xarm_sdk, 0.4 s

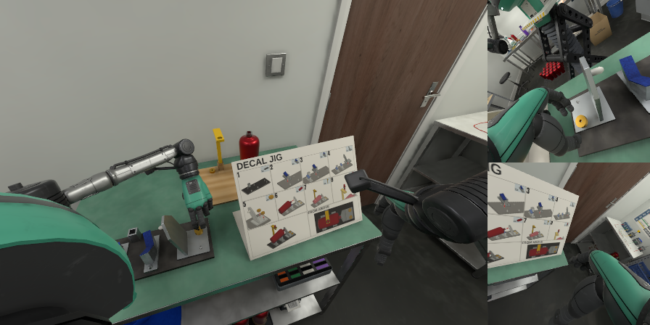R 424 -75 236, 0 0 -100, 100 0 0, 96, tips 15 -12 123, 21 106 124, 4 106 125, -13 107 122, -28 104 102. L 353 375 79, -1 -1 -100, 57 82 -1, 42, tips 16 -18 124, 24 -75 125, 6 -75 125, -10 -40 65, -22 -39 58. Base. Head 30 34. Camera 97 44 584, 69 41 -60, 50 -87 -2
right.set_servo_cartesian([424.2, -74.7, 236.0, -179.9, 0.0, 90.0])
right.set_gripper_position(850)
right.move_thumb(15.0, -12.0, 123.1)
right.move_index(21.1, 105.6, 124.2)
right.move_middle(4.0, 106.3, 125.3)
right.move_ring(-12.5, 106.7, 121.6)
right.move_little(-28.1, 104.4, 102.2)
left.set_servo_cartesian([352.9, 375.0, 78.7, -179.4, -0.1, 145.2])
left.set_gripper_position(370)
left.move_thumb(15.9, -18.5, 124.2)
left.move_index(23.9, -75.3, 125.3)
left.move_middle(6.1, -75.2, 125.1)
left.move_ring(-9.9, -40.2, 64.8)
left.move_little(-21.6, -39.4, 57.8)
base.move(0.0, 0.0, 0.0)
head.move(29.8, 34.4)

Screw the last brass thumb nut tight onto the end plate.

right.set_servo_cartesian([424.2, -74.7, 236.1, -180.0, 0.0, 90.0])
right.move_thumb(14.9, -12.0, 123.1)
left.set_servo_cartesian([362.2, 380.3, 79.6, -179.0, 0.1, 162.4])
left.set_gripper_position(368)
left.move_thumb(15.7, -18.4, 124.3)
left.move_middle(5.5, -75.8, 125.2)
left.move_ring(-9.9, -40.2, 65.5)
left.move_little(-21.6, -39.4, 59.3)
base.move(0.0, 0.2, 0.0)
